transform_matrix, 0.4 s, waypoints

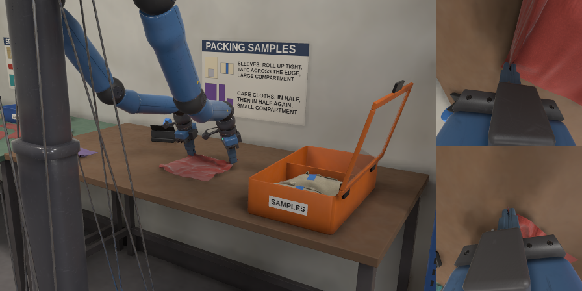R 652 -105 31, 32 0 -95, -66 -72 -22, 3. L 649 102 29, 34 0 -94, -94 0 -34, 2. Base. Camera -800 -984 560, 81 53 -27, 55 -84 0
right matrix: 0.683 -0.655 0.323 0.652 -0.692 -0.722 -0.001 -0.105 0.234 -0.223 -0.946 0.031; gripper: 0.003
left matrix: -0.003 -0.942 0.336 0.649 -1.000 0.002 -0.002 0.102 0.001 -0.336 -0.942 0.029; gripper: 0.002
base: 0.000 0.000 0.000

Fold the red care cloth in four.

right matrix: 0.684 -0.655 0.321 0.658 -0.690 -0.724 -0.006 -0.107 0.236 -0.217 -0.947 0.024; gripper: 0.001
left matrix: 0.002 -0.943 0.334 0.654 -1.000 -0.002 0.000 0.104 0.000 -0.334 -0.943 0.021; gripper: 0.000
